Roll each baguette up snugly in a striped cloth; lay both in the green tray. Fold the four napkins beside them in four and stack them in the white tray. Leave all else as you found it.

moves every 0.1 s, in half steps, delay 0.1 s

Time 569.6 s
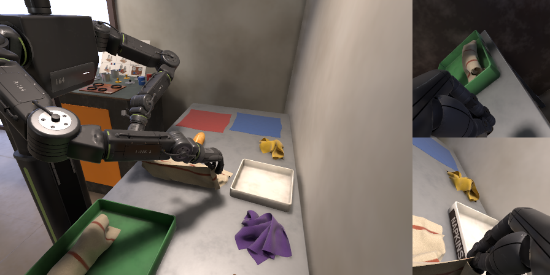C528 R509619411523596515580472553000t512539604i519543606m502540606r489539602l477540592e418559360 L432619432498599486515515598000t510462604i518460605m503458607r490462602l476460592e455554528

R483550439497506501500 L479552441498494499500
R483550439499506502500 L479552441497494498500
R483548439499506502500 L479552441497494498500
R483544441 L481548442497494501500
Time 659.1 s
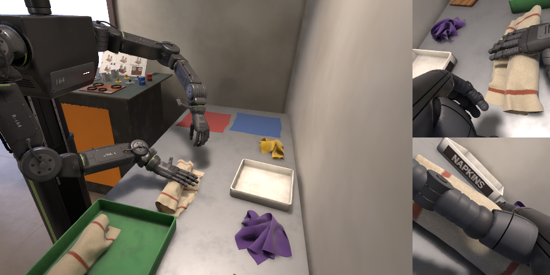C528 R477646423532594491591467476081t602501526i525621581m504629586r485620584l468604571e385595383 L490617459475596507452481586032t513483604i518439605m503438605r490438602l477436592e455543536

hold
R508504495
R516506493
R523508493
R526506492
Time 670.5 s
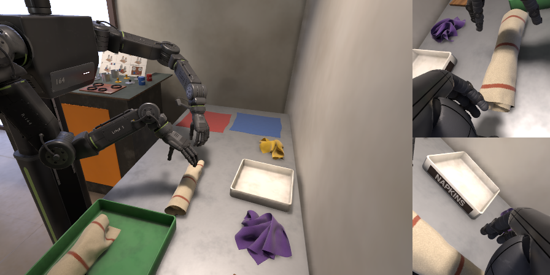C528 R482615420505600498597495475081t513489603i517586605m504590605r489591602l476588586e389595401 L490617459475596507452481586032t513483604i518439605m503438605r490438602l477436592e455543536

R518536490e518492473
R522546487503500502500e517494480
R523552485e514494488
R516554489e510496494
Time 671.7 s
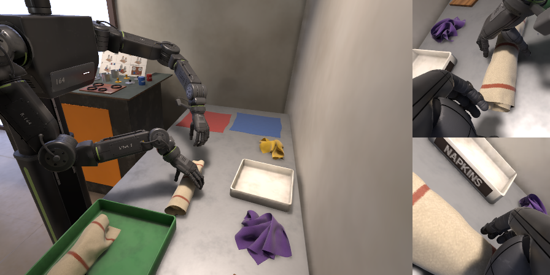C528 R487637418503600499596497474081t513489603i517587605m504590605r489591602l476588586e393594396 L490617459475596507452481586032t513483604i518439605m503438605r490438602l477436592e455543536

hold
R498502499
hold
hold
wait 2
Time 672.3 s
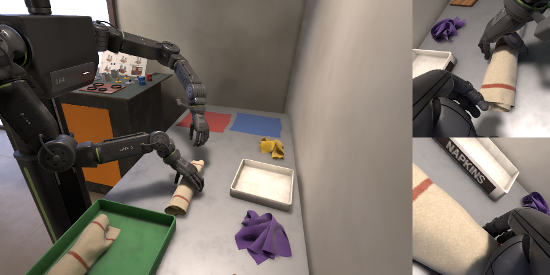C528 R488639417503600499596496474081t513489603i517587605m504590605r489591602l476588586e393594395 L490617459475596507452481586032t513483604i518439605m503438605r490438602l477436592e455543536

R497498498
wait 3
Rt500507501i500498500m499498500r500496501l500498501
Rt500510501i500495500m499495500r500494500l500496502
Rt500509501i500496500m500495500r500494500
Rt500507500i500500499m500495500r500495500
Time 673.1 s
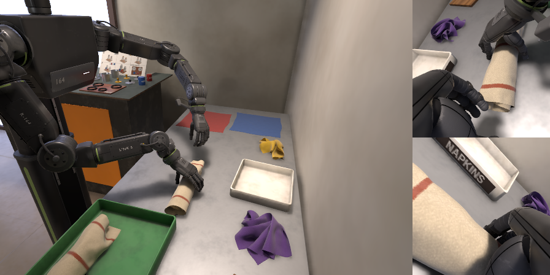C528 R487639417503600499596496474074t513497604i517581607m503586605r489586602l476585587e393594395 L490617459475596507452481586032t513483604i518439605m503438605r490438602l477436592e455543536

Rt500507500m500495500r500494500
Rt500506500m500495500r500494500l501495502
Rt500507500i501508498m500495500r500495500l501491504
Rt500507500m500495500r500495500l501486504
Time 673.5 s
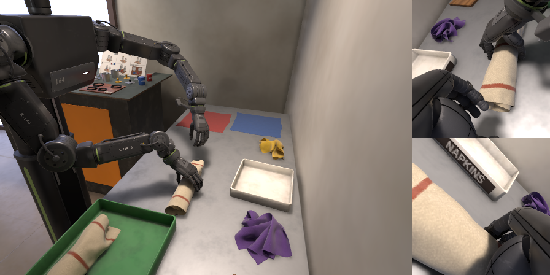C528 R487639417503600499596496474062t513505604i517580607m503580605r489579602l477581589e393594395 L490617459475596507452481586032t513483604i518439605m503438605r490438602l477436592e455543536

Rt500506500i500506498m500495500r500495500l500489502
Rt500505500m500495500r500495500
Rt500504500m500495500r500495500l500495500
Rm500495500r500495500l500495500
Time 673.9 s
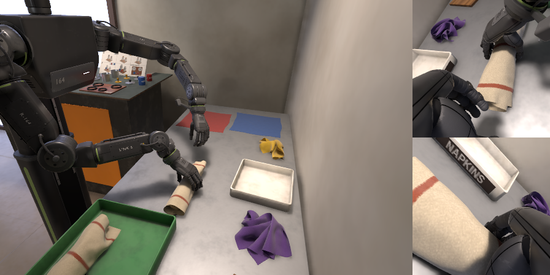C528 R487639417503600499596496474056t513511604i517587605m503574605r490572602l477569592e393594395 L490617459475596507452481586032t513483604i518439605m503438605r490438602l477436592e455543536

Rt499503500m500495500r500495500l500494500
Rm500495500r500495500l500494500
Rt499499500m500495500r500495500l501494500
Rm500495500r500495500l501494500
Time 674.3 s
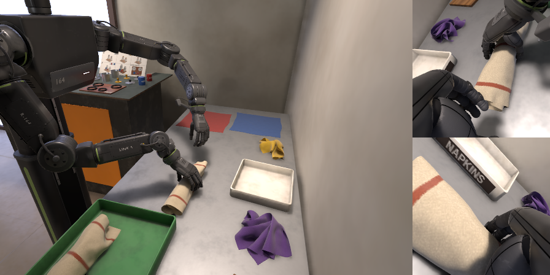C528 R487639417503600499596496474056t514509605i517587605m503569605r489568602l476564592e393594395 L490617459475596507452481586032t513483604i518439605m503438605r490438602l477436592e455543536

Rt499500500m500495500r500495500l501494500
Rt499500500m500495500r500495500l501495500
Rm500494500r500495500l501494500
Rt498501500m500494500r500495500
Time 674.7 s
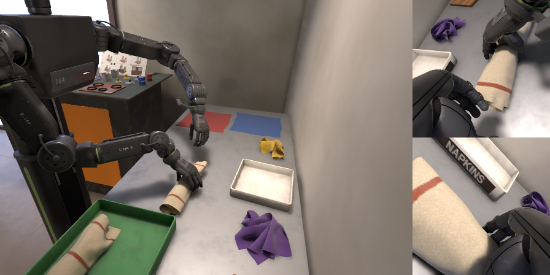C528 R487639417503600499596496474059t515505604i517587605m503565606r489563602l476559592e393594395 L490617459475596507452481586032t513483604i518439605m503438605r490438602l477436592e455543536

Rt498501500m500494499r500494500l501494500
Rm500493499r501494500l501494500
Rt498503500m501493499r501494499l501494500
Rt498503500r501493499l501493499
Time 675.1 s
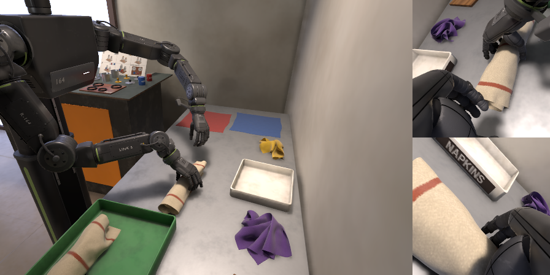C528 R487639417503600499596496474061t515500604i517587605m503561606r489560603l475555592e393594395 L490617459475596507452481586032t513483604i518439605m503438605r490438602l477436592e455543536

Rm501493499r500493499l502497499
Rt497508501i500495502m500497499r500507499l502514499
Rt497517500i500491502m500495498
Rt498526499i500487503m500492497
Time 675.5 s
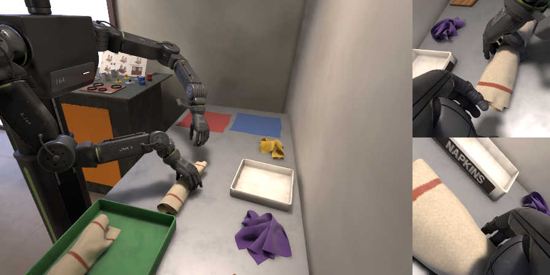C528 R487639417503600499596496474059t515501604i517585606m503561607r489561602l476561592e393594395 L490617459475596507452481586032t513483604i518439605m503438605r490438602l477436592e455543536

Rt500526497i500489501m501489496
Ri500492500m501486496r500497500l500499500
Rt499522497i500495499r500497500
Ri500497499m501483496
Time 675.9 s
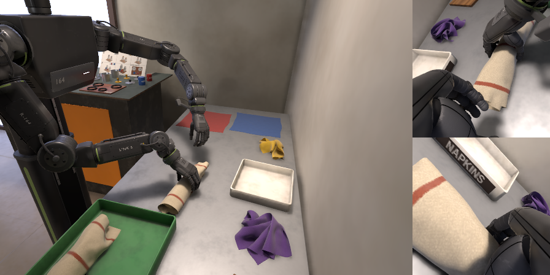C528 R487639417503600499596497474047t516509605i517571607m503566607r489565602l477567592e393594395 L490617459475596507452481586032t513483604i518439605m503438605r490438602l477436592e455543536

Rt499522496m501482496l500498500
R498498499t499523496i500497500
Rm501482496
Rt499524496i500496500l500498500
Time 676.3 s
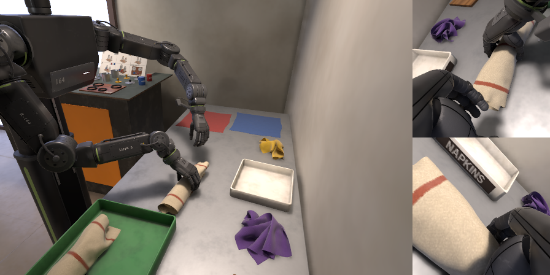C528 R487639417503600499596497474047t516509605i517571607m503566607r489565602l477565592e393594395 L490617459475596507452481586032t513483604i518439605m503438605r490438602l477436592e455543536

Rm501481495
hold
Rr501497500l500499500
Rl500499500
hold
